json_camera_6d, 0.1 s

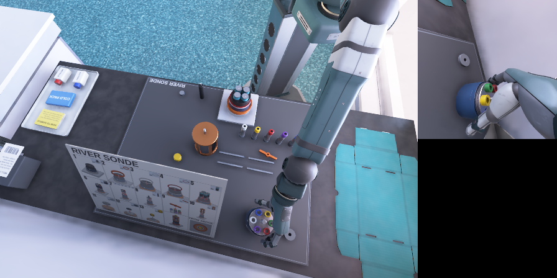R 167 257 615, -40 38 83, 13 92 -36, 96, tips 15 -11 123, 24 105 125, 6 106 125. Base. Camera 732, -2 -36 -93
{"arm": {"position": [0.167, 0.257, 0.615], "rotation": [0.905, 0.034, 0.424, 0.134, 0.923, -0.360], "gripper": 0.096, "thumb": [0.015, -0.011, 0.123], "index": [0.024, 0.105, 0.125], "middle": [0.006, 0.106, 0.125]}, "base": [0.000, 0.000, 0.000]}

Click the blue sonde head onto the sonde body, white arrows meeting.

{"arm": {"position": [0.167, 0.257, 0.615], "rotation": [0.906, 0.034, 0.422, 0.133, 0.923, -0.360], "gripper": 0.089, "thumb": [0.015, -0.003, 0.124], "index": [0.024, 0.100, 0.125], "middle": [0.006, 0.101, 0.125]}, "base": [0.000, 0.000, 0.000]}
